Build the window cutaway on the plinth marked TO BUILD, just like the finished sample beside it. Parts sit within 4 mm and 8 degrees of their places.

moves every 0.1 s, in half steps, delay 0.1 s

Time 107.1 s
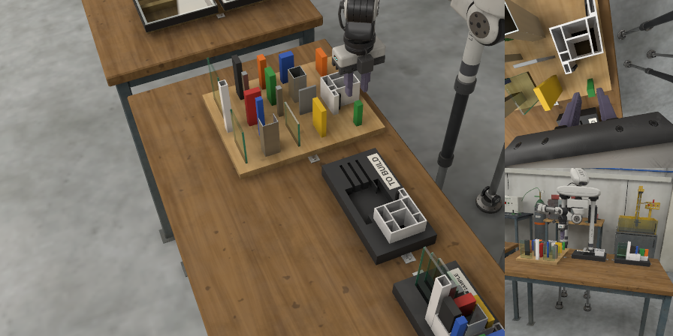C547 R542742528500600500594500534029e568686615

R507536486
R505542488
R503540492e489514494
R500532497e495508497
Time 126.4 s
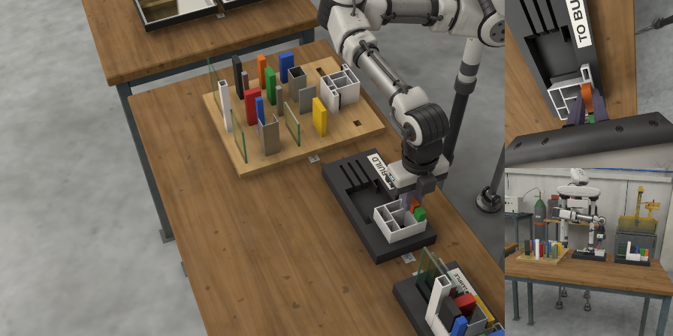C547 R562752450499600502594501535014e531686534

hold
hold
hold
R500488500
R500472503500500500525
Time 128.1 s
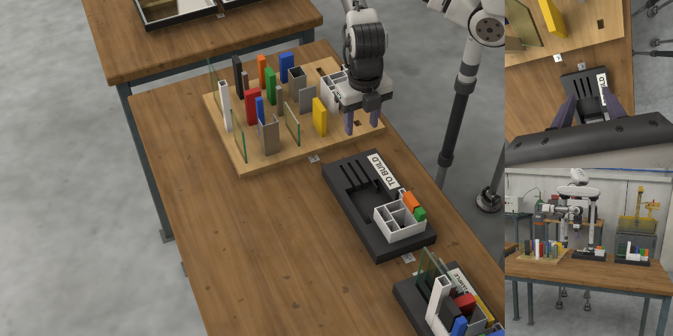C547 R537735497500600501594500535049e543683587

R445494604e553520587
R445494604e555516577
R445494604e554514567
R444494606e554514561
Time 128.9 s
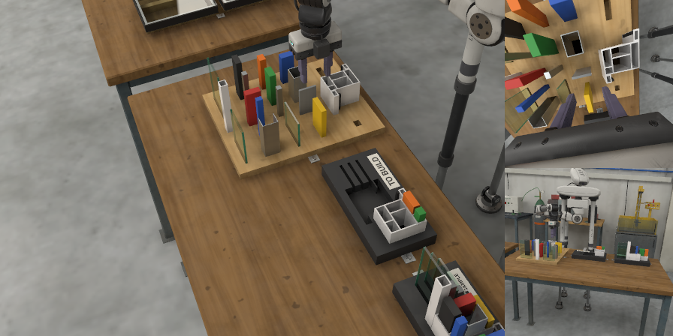C547 R513733542500600501594499535049e564690613

R455528588
R465544569
R478546541
R490534516
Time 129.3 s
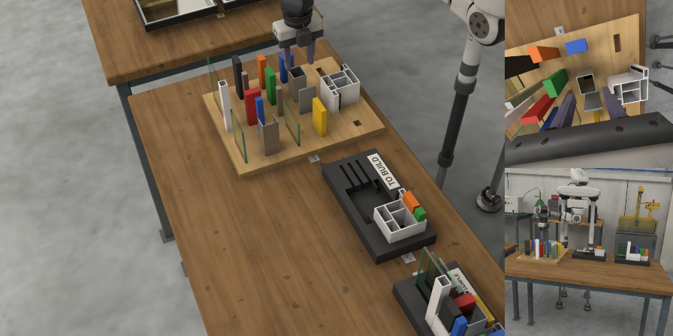C547 R507741554501600501594499535049e569696618

R497518503
hold
hold
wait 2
R500504500
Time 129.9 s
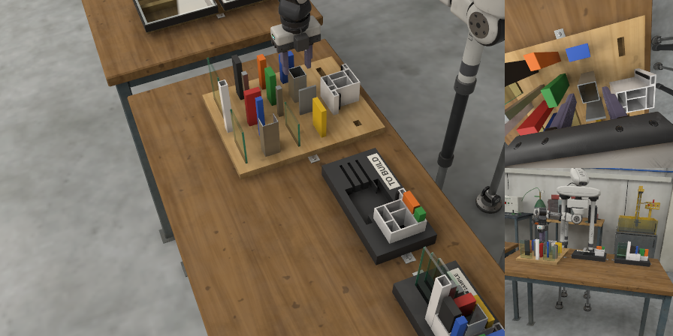C547 R507742554500600502594499535049e569697618

R500512500
R500520500
R500524500
R500520500e500504500
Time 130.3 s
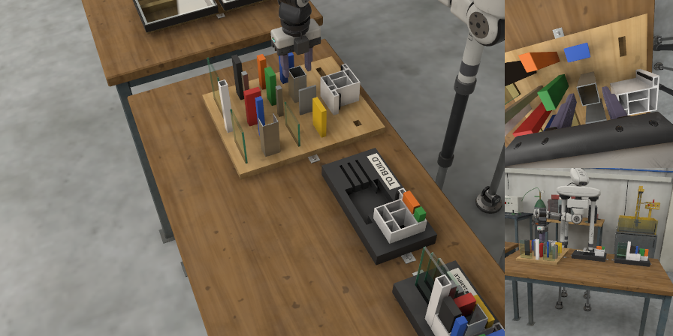C547 R507746554500600502594499535049e569699618

R500516500e501502501
R500508500
hold
hold
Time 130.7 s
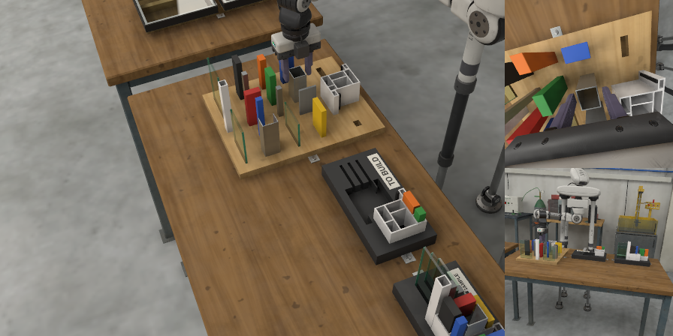C547 R507748554500600502594499535049e569699618

R500500500500500500460
R500500500500500500460
R500500500500500500460
hold
R500500500500500500460
R500500500500500500490
R500500500500500500490
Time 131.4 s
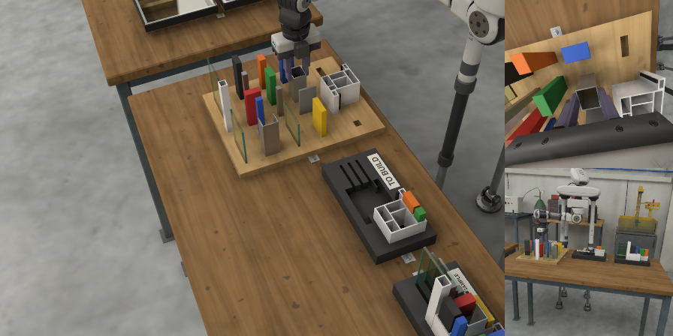C547 R507748554500600502594499535035e569700618

R500500500500500500490
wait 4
R500488500
R500472500
R500444500
R501420499e500450494
R504402489e504414489
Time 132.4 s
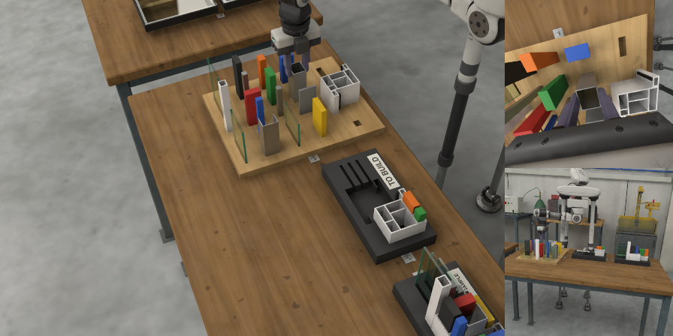C547 R507741554500600502594499535035e569695618

R512398474e500410482
R523416445499500499500e487430474
R535442419e474456467
R543468401e464470462
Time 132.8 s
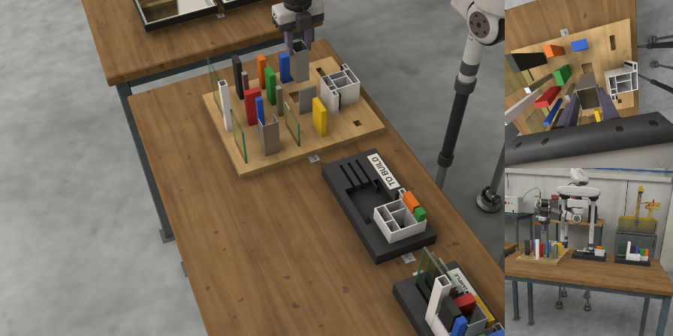C547 R511722544501600501594499535035e567680613

R546484395499500499500e460474458
R549492393e456478453
R546494392499500496500e452478446
R546494392e447492443
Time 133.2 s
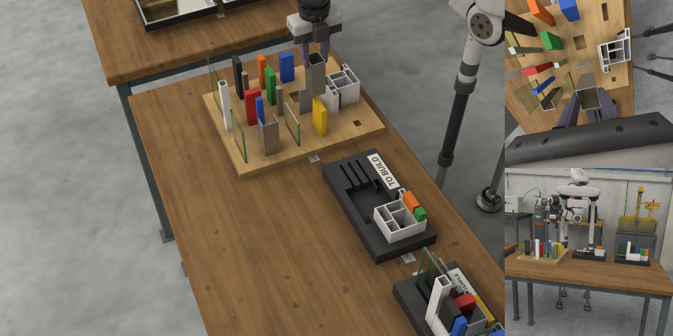C547 R520719525501600501594498535035e558675603

R546494392
R548492394499500499500
R548492394e456478426
R548492394497500497500e460476418
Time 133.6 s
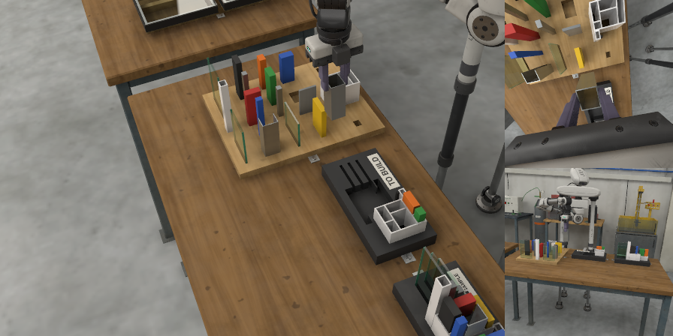C547 R529718504503600501594497535035e548673589

R546492392e463474413
R546492392e459492405
R548492394499500499500e462496403
R548494394
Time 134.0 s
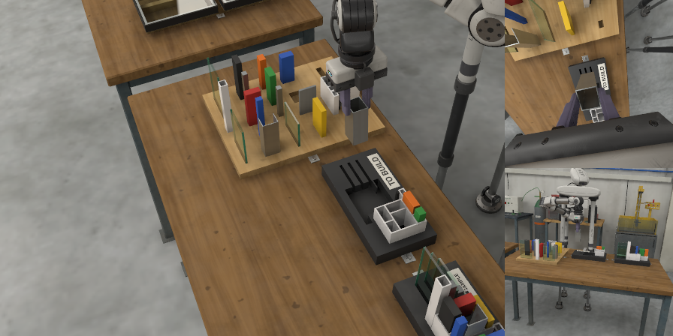C547 R540717480504600500594496535035e540670570

R546492395497500497500e467514393
R548494394
R546498395
R545512399500500497500
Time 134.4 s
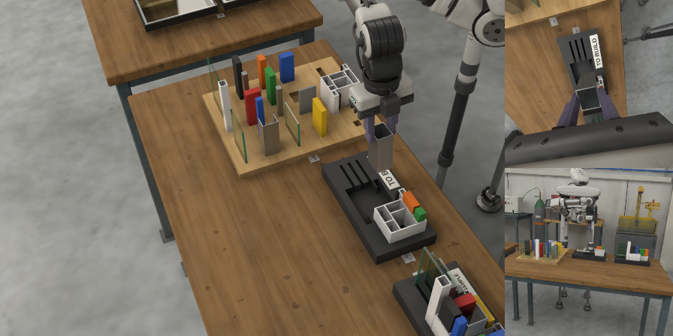C547 R549716458505600499594496535035e535671548

R541530408e497508406
R531550433e497516433
R518560457e495524459
R508552482e494522484
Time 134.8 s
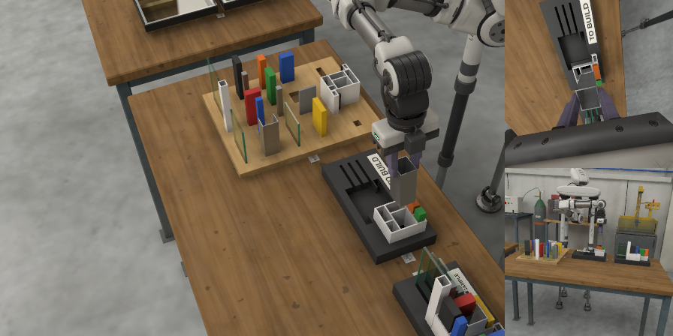C547 R556723444506600499594494535035e534674533

R503536495e496516496
R500516500e497508503
R500506503e499504501
Re500498503
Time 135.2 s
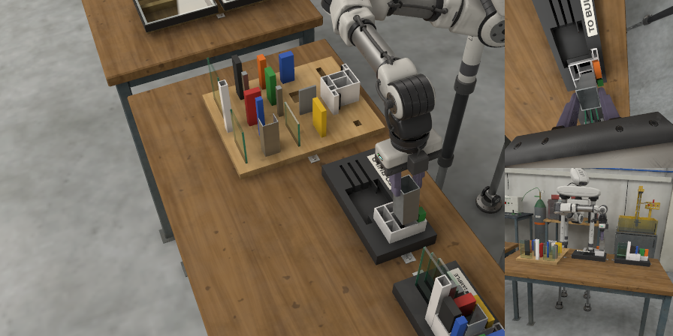C547 R556730443506600499594495535035e533677532

hold
R500498500
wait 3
R501504499
R500508497
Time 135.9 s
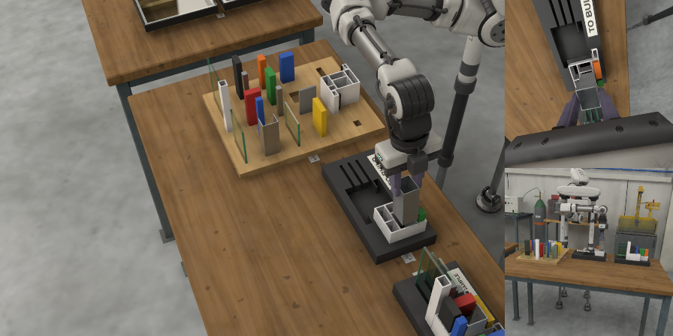C547 R556730443506600499594495535035e533676532

R501510499
R500508500
R494506502
R490502504
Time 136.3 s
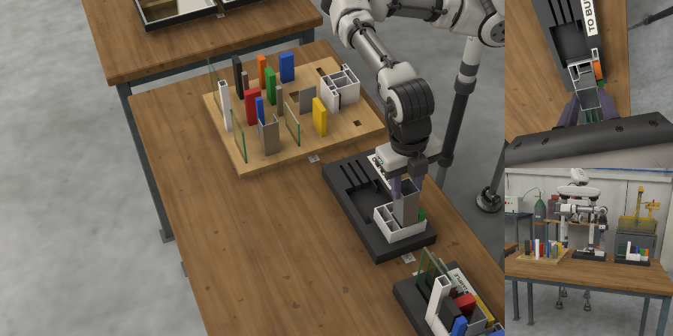C547 R556732443506600499594495535035e533678532

R496502501504500507500
R506502498506500513500
R507506496506500513500
R506508498504500507500
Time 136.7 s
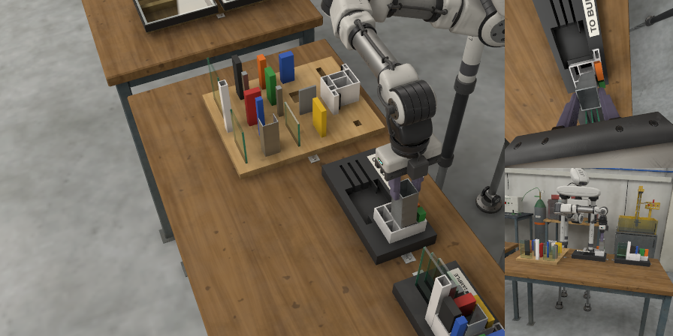C547 R557733442501600502594499535035e534676530

hold
hold
hold
R500508500
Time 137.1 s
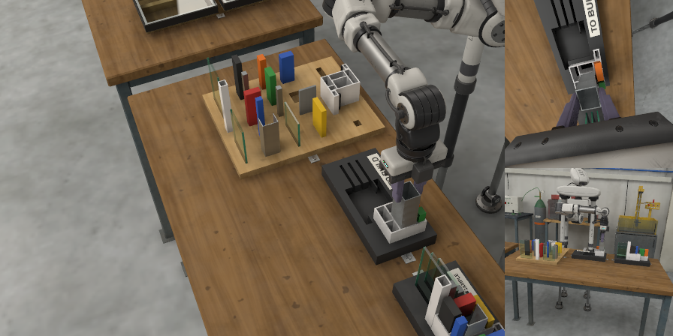C547 R557734442500600502594500535035e534676529

R500516500
R503530500e497508500
R503536500e497510500
R503542500e496516498
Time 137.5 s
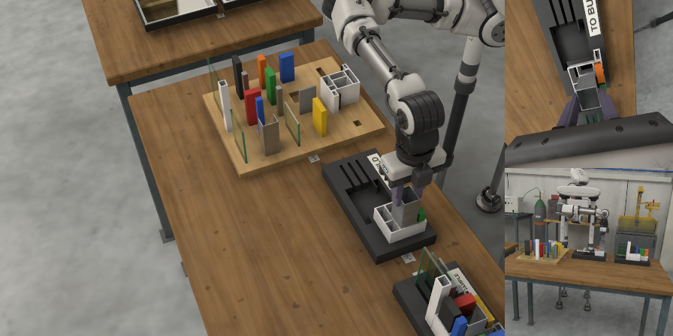C547 R557740442499600502594500535035e534678529

R501542499e494520500
R501536499e496514498
R501524499
R500512500
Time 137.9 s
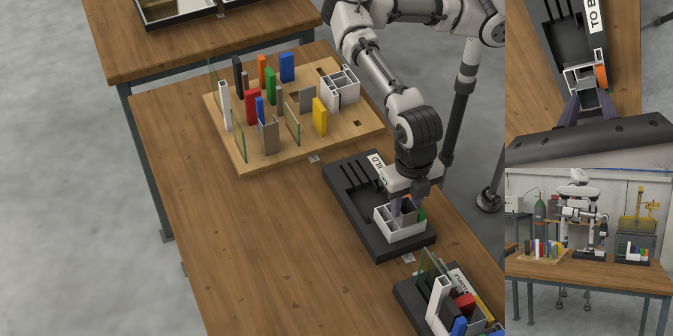C547 R557746442499600502594500535035e533681528

hold
hold
R501504499499500499510
hold
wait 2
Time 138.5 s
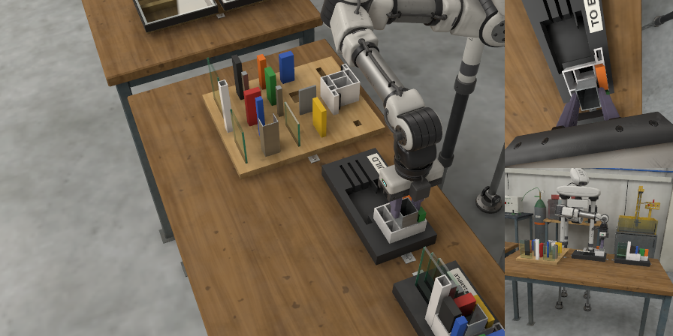C547 R557746442499600502594500535044e533681528

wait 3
R503504500500500500500
hold
hold
R503492500
R503476503500500500505
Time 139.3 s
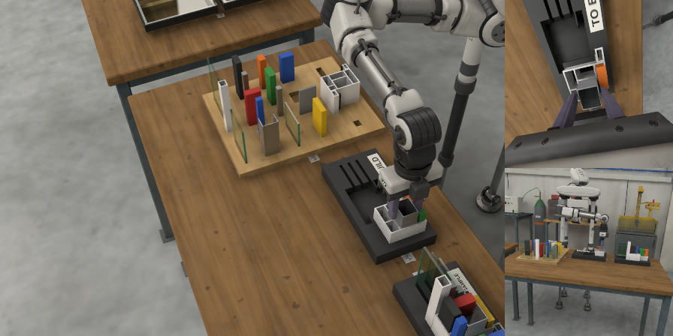C547 R557746442500600502594500535045e533681528

R496450511
R487434528
R474438558e503468564
R462456584e501476595
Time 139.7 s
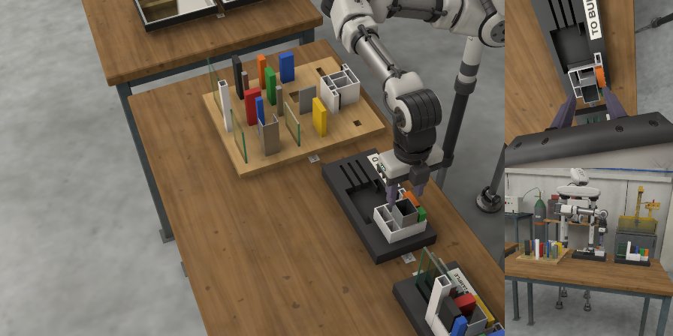C547 R555735448499600502594500535049e533676535

R454476602e503488612
R452492606e506504615
R454500608500500500500e511510615
R454500608e518512615
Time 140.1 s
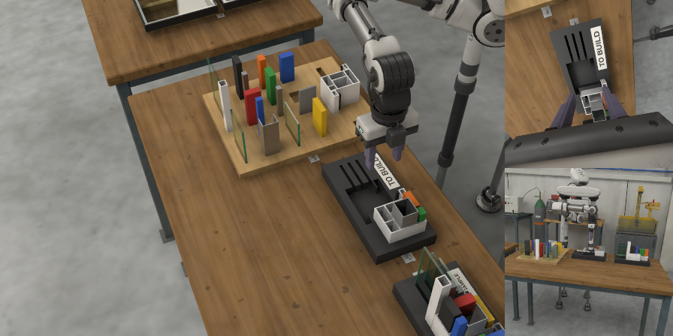C547 R544732471500600501594500535049e535676558

R452498609e526512611
R452498609e533514607
R451500607e538516603
R451500607e544516598
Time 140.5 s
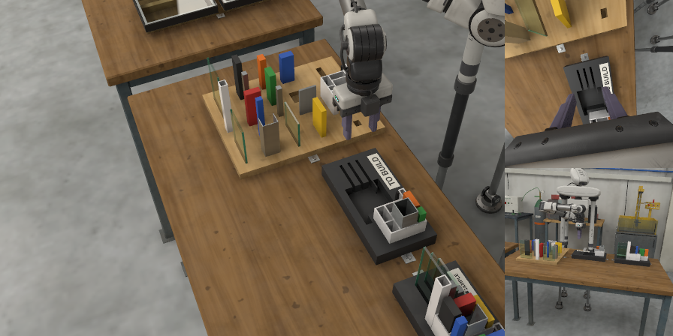C547 R536732490500600501594500535049e541679581

R452500609e548518594
R454500608e551518585
R454500608e553518578
R452500609e555518571
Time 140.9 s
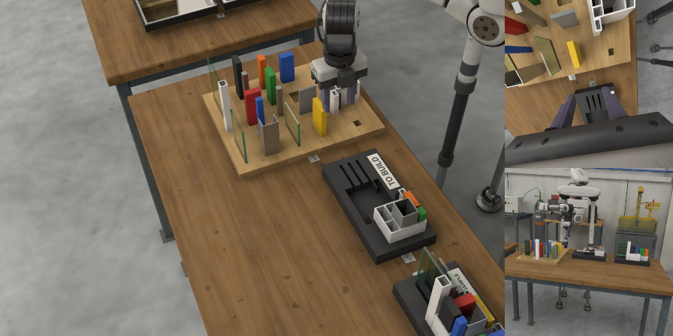C547 R526732512500600501594499535049e551683598

R452500609e555518566
R452500609e553518557
R452500606e551518551
R454500608e548520546
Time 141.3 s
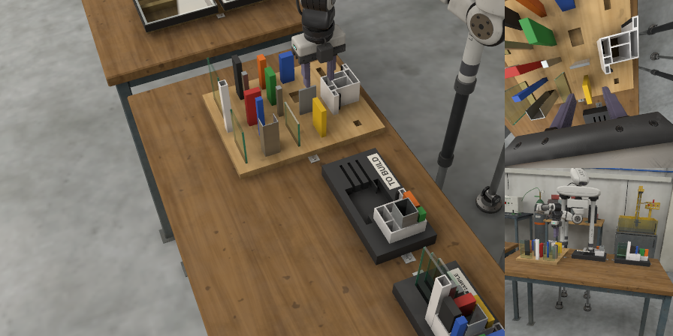C547 R516732536501600501594499535049e562687611

R452500609e544516538
R452500609e542512532
R454504608e538512528
R455512603e530516522
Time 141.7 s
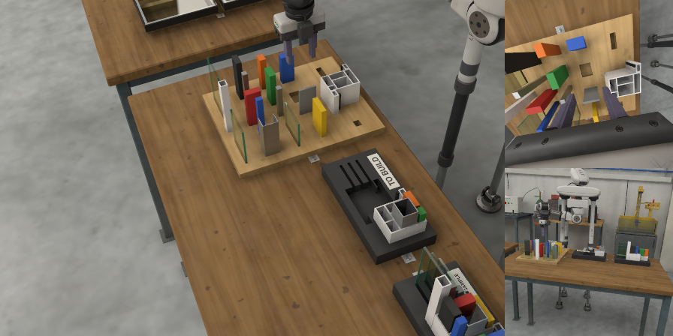C547 R507732556501600501594499535049e571690618

R462528590e524520519
R469544570e519526515
R482544540e512524511
R490534516e504518504
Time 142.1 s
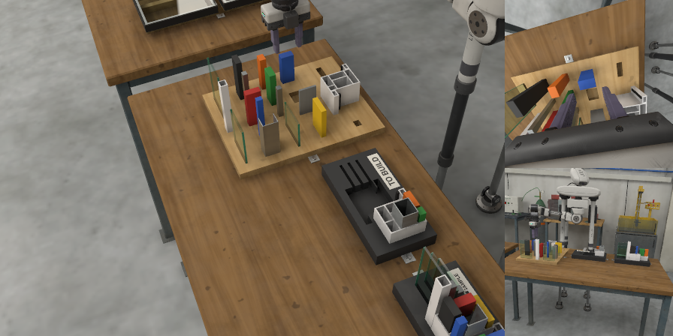C547 R501740570501600501594499535049e574694621

R498520504
R500508500
hold
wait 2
R500504500
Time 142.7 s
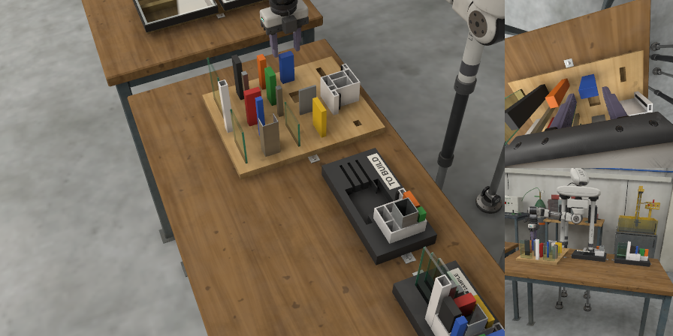C547 R501741571501600501594499535049e574696621

R500512500
R500522500
R500528500
R500526500
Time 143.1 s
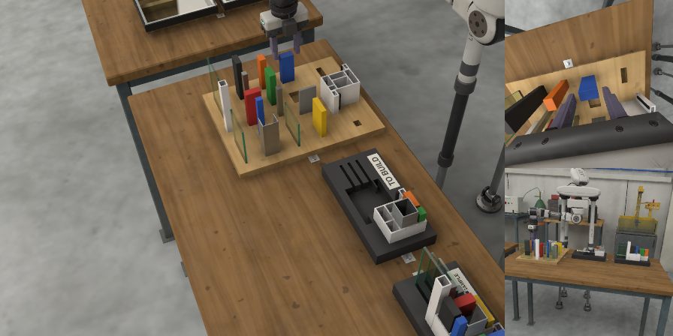C547 R501746571501600501594499535049e574698621

R500520500
hold
hold
hold
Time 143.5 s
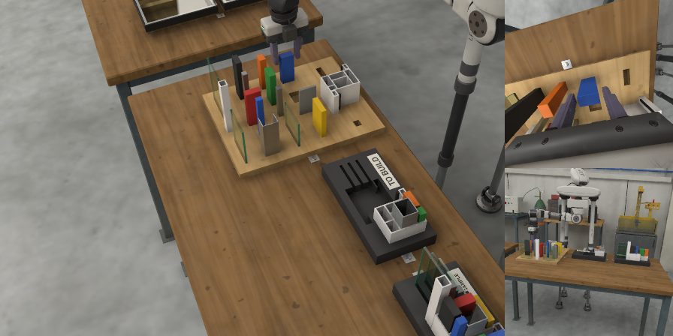C547 R501748571501600501594499535049e575699621

R500500500500500500460
R500500500500500500460
R500500500500500500460
hold
R500500500500500500462
hold
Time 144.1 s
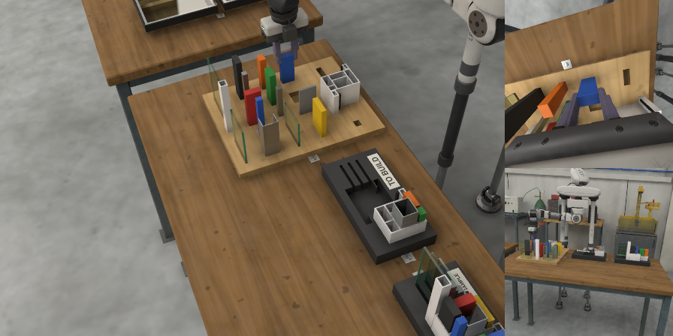C547 R501748571501600501594499535034e575699621

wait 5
R500488500
R500474500
R500450497e501470499
R505432490e498458494
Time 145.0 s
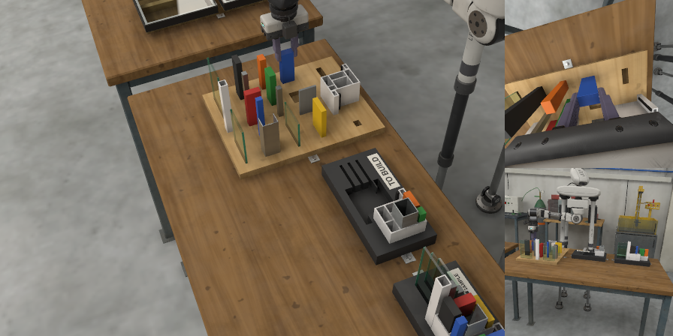C547 R501743571501600501594499535034e574697621

R515424466e491458490
R526428439e492440485
R535436419e493424480
R540444412500500500500e486434475
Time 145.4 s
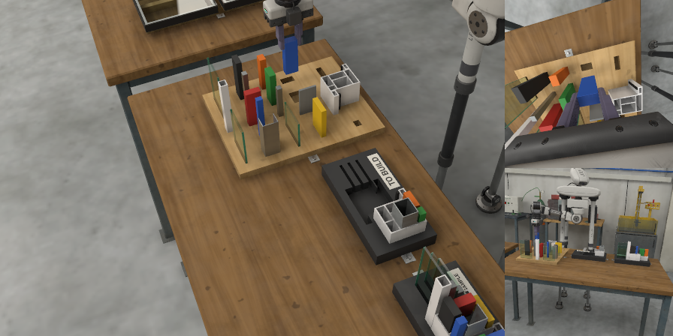C547 R506727558501600502594499535034e573685618

R543456406e479456473
R543466403e472470471
R543476401e465476467
R543484398e461476462
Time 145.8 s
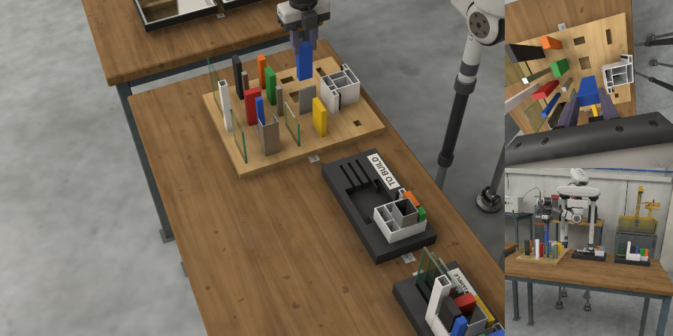C547 R515720539500600502594499535034e568677612

R543490398
R545492397e452492454
R546494398e449492449
R546494398e453484443
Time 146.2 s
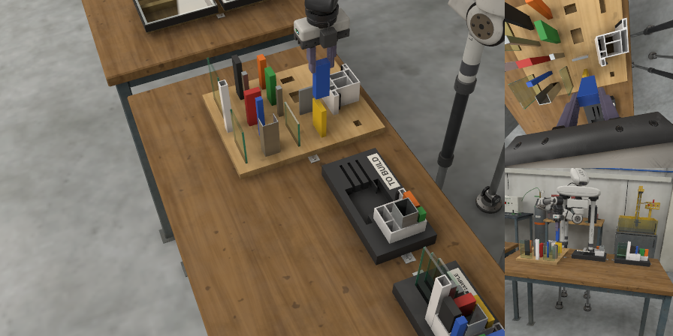C547 R524719518500600502594499535034e558674602

R545494399e456474435
R543494398e456474429
R545494397e452488425
R546494398
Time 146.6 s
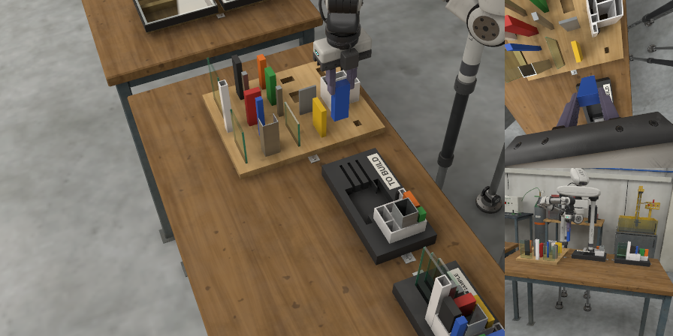C547 R533718497500600502594500535034e549669588

R546494398e449508412
R545492399499500499500e450512408
R543494398
R543494398
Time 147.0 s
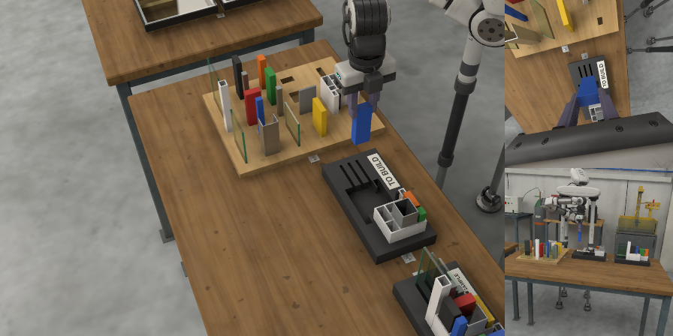C547 R542717477500600502594499535034e539670569

R546496398
R545500399e478510394
R541516405e479524398
R538534416e486524411
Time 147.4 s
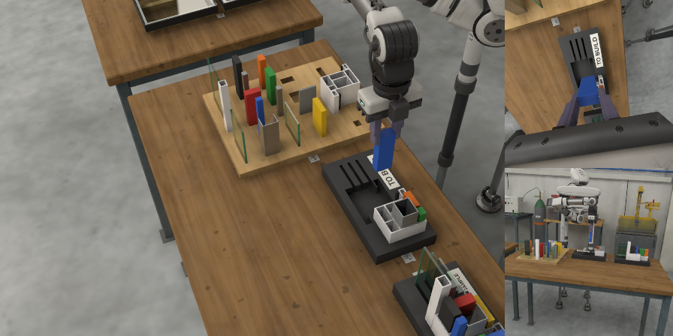C547 R551718457500600502594500535034e535671547

R528552438e491520439
R518558463e492522464
R508552485e492524485
R502536496e495518497
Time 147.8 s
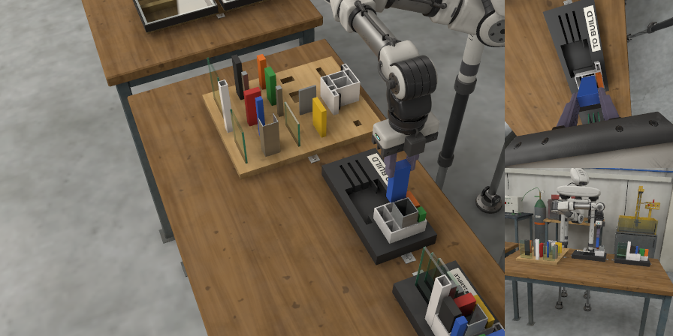C547 R554728450500600501594500535034e533675538

R500518500e499506501
Re500500503
hold
hold
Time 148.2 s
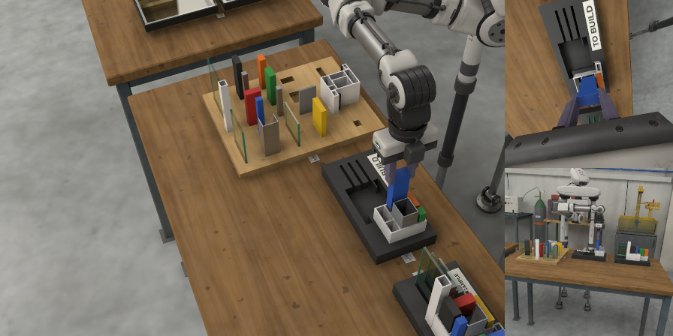C547 R554730450500600501594500535034e533676538

hold
R500504500
R500508500
R500512500
R500512500
R500512500
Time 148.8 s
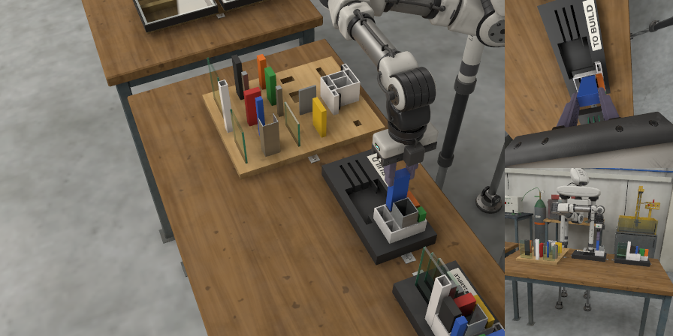C547 R554732450500600501594500535034e533677538

R500510500
R500506500
hold
hold
R500514500
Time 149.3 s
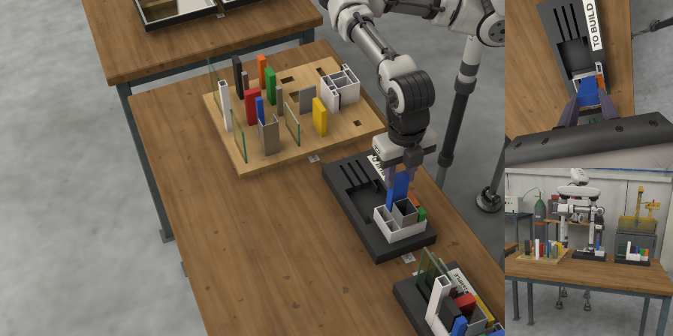C547 R554733450500600501594500535034e532678538

R501528499
R501546499
R500562500e493526501
R500570500e493528498
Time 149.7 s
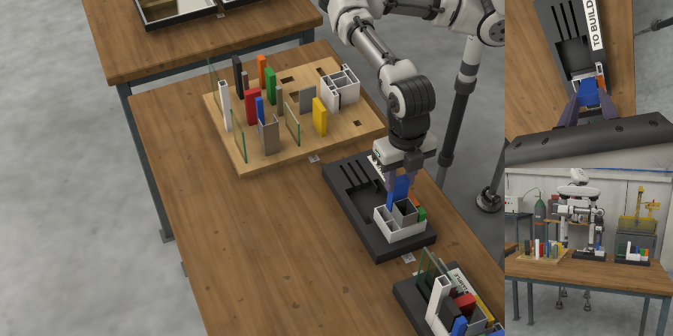C547 R554738450499600501594500535034e532681538

R500572500e493530498
R500562500e495526497
R499548499
R499520499
